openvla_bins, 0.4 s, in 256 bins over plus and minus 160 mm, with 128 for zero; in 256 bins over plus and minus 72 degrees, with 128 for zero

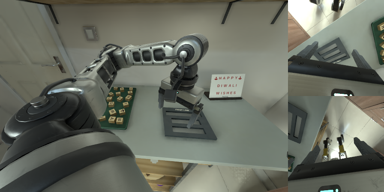R 344 146 156, 0 80 61, 61 48 -63, 110. L 108 62 343, 2 79 61, -67 -45 60, 110. Base. Head 52 37. Camera 466, 0 -80 -61

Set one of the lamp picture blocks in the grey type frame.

128 128 128 128 128 128 255 73 75 179 129 118 116 255 128 128 128 128 128
